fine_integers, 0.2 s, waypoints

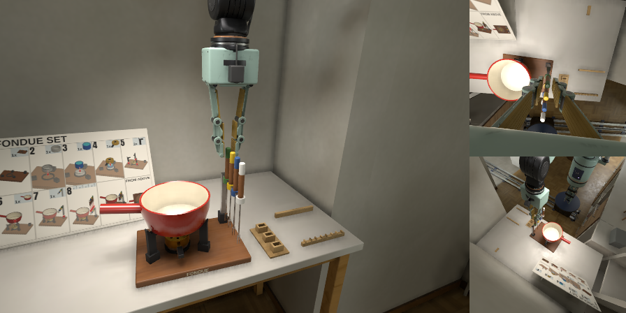R 1064 -6 994, 2 -1 -100, -6 -100 1, 26. Camera 462 223 1200, 87 -36 -34, -37 -93 3
106424,-616,99433,31333,-909,319,2644

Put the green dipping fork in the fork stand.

106315,-583,101133,31332,-908,311,3041
